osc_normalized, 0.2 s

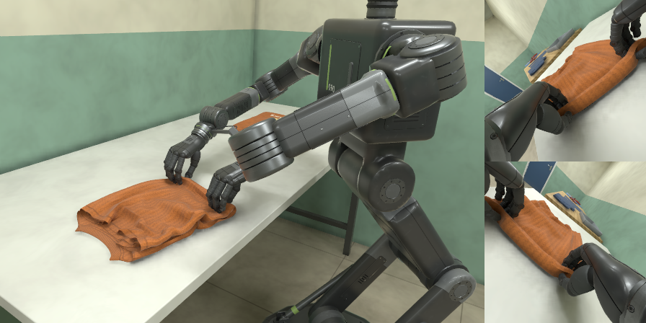R 437 -206 19, 21 19 -96, 72 63 29, 9, tips 17 40 120, 21 62 124, 4 65 124, -12 65 121, -28 66 109. L 346 -40 19, 25 9 -96, -91 -32 -27, 8, tips 17 -41 120, 20 -63 124, 4 -65 124, -12 -65 122, -28 -66 109. Base. Camera 471 802 481, -19 -91 -37, -98 19 3

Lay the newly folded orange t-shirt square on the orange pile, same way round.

[0.000, 0.003, -0.001, 0.024, -0.042, 0.000, 1.00, 0.000, 0.006, -0.001, -0.001, -0.014, -0.001, 0.000, -0.013, -0.001, 0.000, -0.013, 0.002, -0.001, -0.015, 0.000, 0.007, -0.001, 0.002, 0.010, -0.030, 0.000, 1.00, 0.001, -0.015, -0.004, -0.001, 0.014, 0.000, 0.000, 0.008, 0.002, 0.000, 0.013, 0.001, -0.001, 0.009, 0.000, 0.000, 0.000, 0.000]
